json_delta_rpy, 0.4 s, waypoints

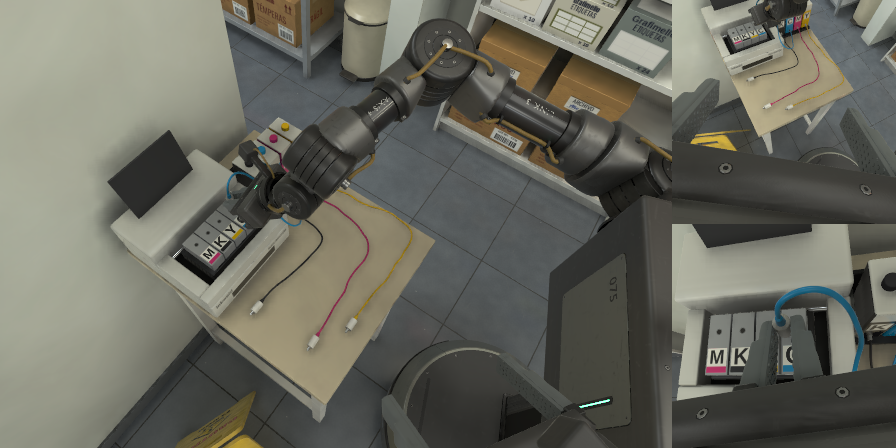R 725 -140 178, 72 -11 -69, -18 -98 -3, 14. L 347 150 489, 53 -59 -61, -81 -57 -14, 110. Camera 446 241 902, 10 -47 -88, -96 -27 4

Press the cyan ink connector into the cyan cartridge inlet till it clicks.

{"right": {"position": {"x": 17.9, "y": -9.9, "z": -15.8}, "rotation": {"roll": -1.4, "pitch": 0.2, "yaw": 0.5}, "grip": 0.00}, "left": {"position": {"x": 0.2, "y": -0.9, "z": 0.0}}}
